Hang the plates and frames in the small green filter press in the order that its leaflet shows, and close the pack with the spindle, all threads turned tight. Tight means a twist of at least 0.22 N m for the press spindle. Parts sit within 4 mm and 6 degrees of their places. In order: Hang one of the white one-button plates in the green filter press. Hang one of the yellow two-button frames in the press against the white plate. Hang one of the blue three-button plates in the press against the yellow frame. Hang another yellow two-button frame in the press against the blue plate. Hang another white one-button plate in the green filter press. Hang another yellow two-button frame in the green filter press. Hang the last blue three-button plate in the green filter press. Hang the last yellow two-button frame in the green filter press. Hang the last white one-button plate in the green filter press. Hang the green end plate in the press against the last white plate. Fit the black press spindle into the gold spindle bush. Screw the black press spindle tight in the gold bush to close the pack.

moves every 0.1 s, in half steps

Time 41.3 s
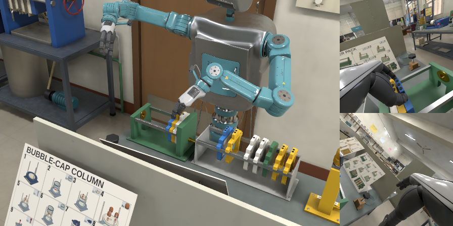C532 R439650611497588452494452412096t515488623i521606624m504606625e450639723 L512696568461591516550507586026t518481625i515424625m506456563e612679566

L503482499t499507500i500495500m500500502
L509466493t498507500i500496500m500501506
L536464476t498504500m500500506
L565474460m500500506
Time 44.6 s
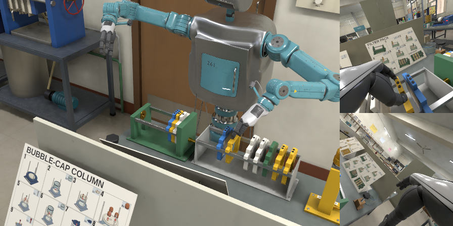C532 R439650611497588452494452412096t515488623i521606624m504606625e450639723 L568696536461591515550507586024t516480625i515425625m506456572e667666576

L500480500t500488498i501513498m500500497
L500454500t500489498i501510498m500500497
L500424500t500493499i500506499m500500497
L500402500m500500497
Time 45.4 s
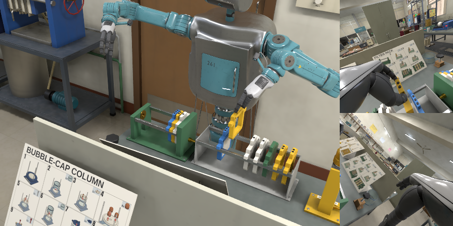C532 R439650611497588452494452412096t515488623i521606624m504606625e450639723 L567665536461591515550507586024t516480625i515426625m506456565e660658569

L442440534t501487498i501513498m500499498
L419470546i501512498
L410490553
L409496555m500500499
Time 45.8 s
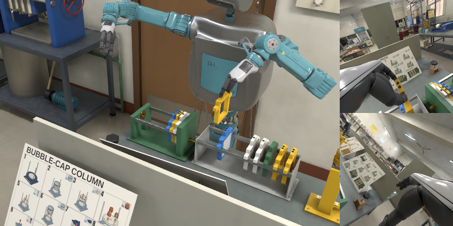C532 R439650611497588452494452412096t515488623i521606624m504606625e450639723 L551656545461591515550507586024t516480625i515426625m506455563e643656562

L408500556
L408500556e414488487
L407500554
L408500552
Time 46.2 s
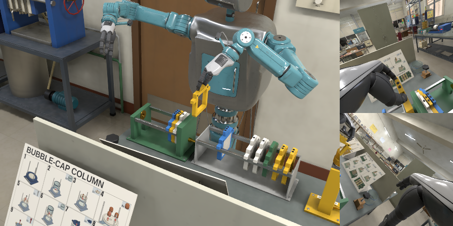C532 R439650611497588452494452412096t515488623i521606624m504606625e450639723 L532656557461591515550507586024t516480625i515426625m506455563e624654559

L409500555
L412502553
L418518550
L427536543
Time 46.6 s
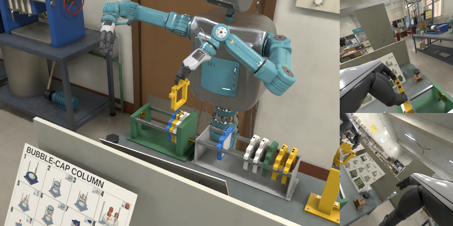C532 R439650611497588452494452412096t515488623i521606624m504606625e450639723 L513658568461591515550507586024t516480625i515426625m506455563e605652561

L456544527e467514510
L482540512
L497524503
hold
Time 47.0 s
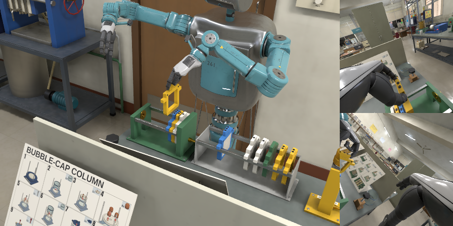C532 R439650611497588452494452412096t515488623i521606624m504606625e450639723 L506666572461591515550507586024t516480625i515426625m506455563e600655563

hold
hold
L503516499
L503536497
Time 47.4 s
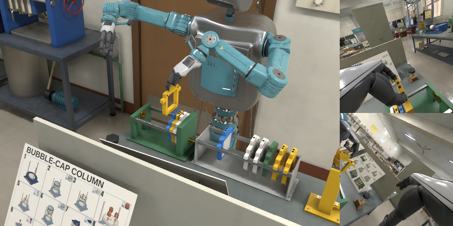C532 R439650611497588452494452412096t515488623i521606624m504606625e450639723 L506667571461591515550507586024t516480625i515426625m506455563e601656563

L505560498
L506576496
L505586498
L505586498
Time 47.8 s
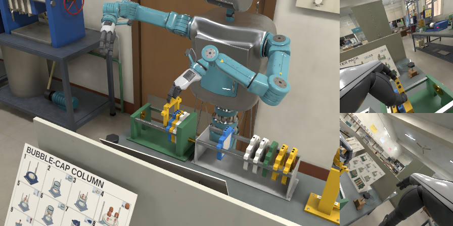C532 R439650611497588452494452412096t515488623i521606624m504606625e450639723 L508682571461591515550507586024t516480625i515426625m506455563e605666563

L507572499e521534502
L507554499
L503536497
L501526498
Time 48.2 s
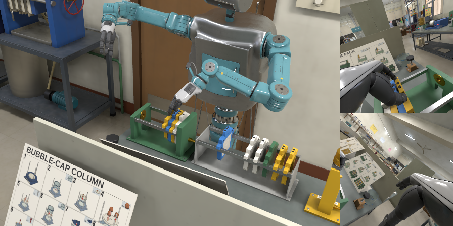C532 R439650611497588452494452412096t515488623i521606624m504606625e450639723 L509694571461591515550507586024t516480625i515426625m506455563e608672564

L501514498
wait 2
Lt500491498i501509498
L500504500499500497500t500497500i500503500
Lt500501500i500499500
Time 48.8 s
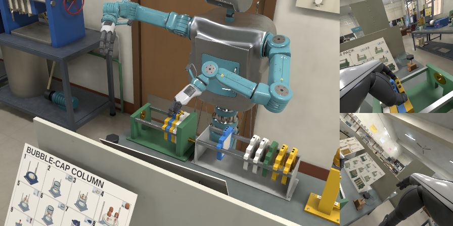C532 R439650611497588452494452412096t515488623i521606624m504606625e450639723 L509696570461591515551507586025t517480625i515426625m506455563e608673564

Lt500501500i500499500
L500502500499498497500t500502500i500498500
L502498501t499503500i500498500
L505480498t499507500i500495500m500500502
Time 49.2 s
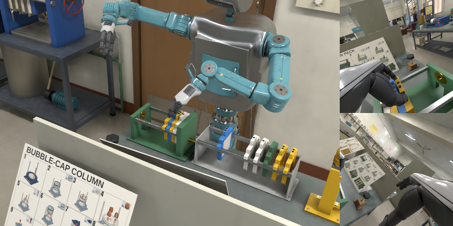C532 R439650611497588452494452412096t515488623i521606624m504606625e450639723 L509696570462592514550507586027t517482625i515424626m506455563e608672564

L517462490t498507500i500495500m500501506
L547464472t499504500i500497500m500502507
L577478453m500501507
L594492443m500500506e606488491
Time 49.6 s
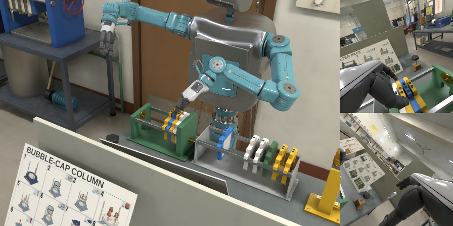C532 R439650611497588452494452412096t515488623i521606624m504606625e450639723 L518689565462592514550507586035t516488625i515419626m506457569e617670562

L599498442e614486499
L598500444m500500503e612486507
L597502442e610486517
L597500442
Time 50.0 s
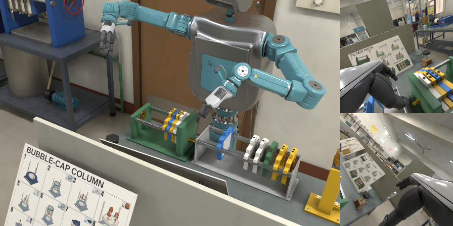C532 R439650611497588452494452412096t515488623i521606624m504606625e450639723 L539689552462592514550507586035t516488625i515419626m506457574e641667563

L599498442
L599500442
L597502442502500501500
L597500442
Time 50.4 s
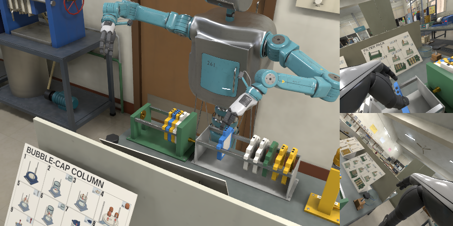C532 R439650611497588452494452412096t515488623i521606624m504606625e450639723 L560689540462591514550507586035t516488625i515419626m506457574e661662571

L597502442
L592508444
L582518450
L555530467
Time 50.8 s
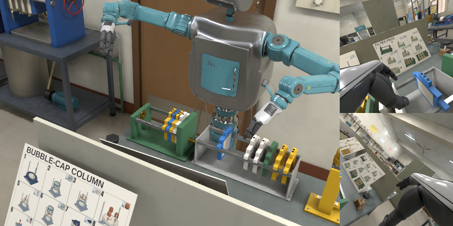C532 R439650611497588452494452412096t515488623i521606624m504606625e450639723 L580691529462591515550507586035t516488625i515419626m506457574e673657579

L527538483
L509528495
hold
Lt499499500
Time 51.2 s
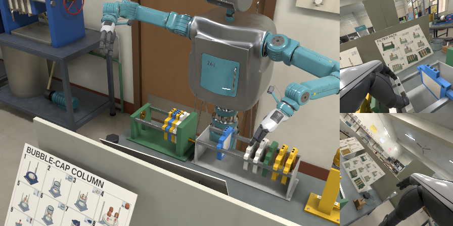C532 R439650611497588452494452412096t515488623i521606624m504606625e450639723 L584696527462591515550507586034t517487625i515419626m506457574e675657581

hold
Lt498498500i500503500
Lt498495500i500505500
Li500505500
Li501506500
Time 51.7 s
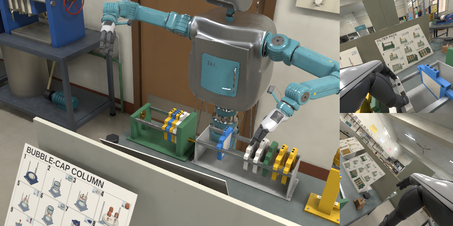C532 R439650611497588452494452412096t515488623i521606624m504606625e450639723 L584696527462591515550507586030t516485625i515424626m506457574e675657581

Lt499496500i501503500
Lt499496500i501501500
Lt499495500
Lt499495500
Lt499494500
hold
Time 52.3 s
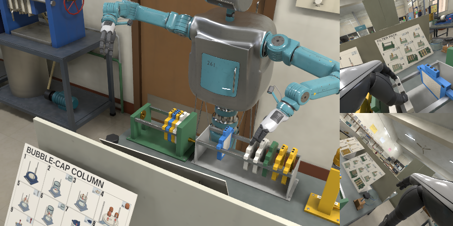C532 R439650611497588452494452412096t515488623i521606624m504606625e450639723 L584696527462591515550507586025t517480625i515423626m506457574e675657581

Lt498498499
Lt498494498i500507499m500500499
Lt499490498i501511498m500500497
Lt499487498i501513498
L497498501m500500497
L497478501m500500497
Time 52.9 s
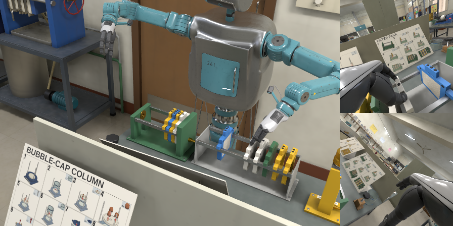C532 R439650611497588452494452412096t515488623i521606624m504606625e450639723 L583696527462591515550507586023t516479625i515425625m506457571e675657581

L498450499m500500497
L500418500t501489498i501511498m500500497
L497396501t502491498i501509498m500500497
L491388505t502489498i501511498m500500497
